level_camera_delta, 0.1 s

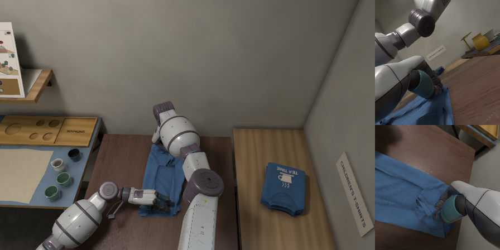R -104 1166 857, 53 84 -13, -81 55 22, 0, tips 21 49 154, 28 68 155, 4 58 153. L -120 1179 550, 67 74 -3, -74 67 5, 0, tips 20 -49 154, 30 -64 155, 5 -62 154. Base. Camera 1218, -2 75 66, 100 2 0

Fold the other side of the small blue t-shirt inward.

R493497501499500498500t504534484i501478490m503492495 L496499500500500500501t505465484i498523489m501510495 B500500500
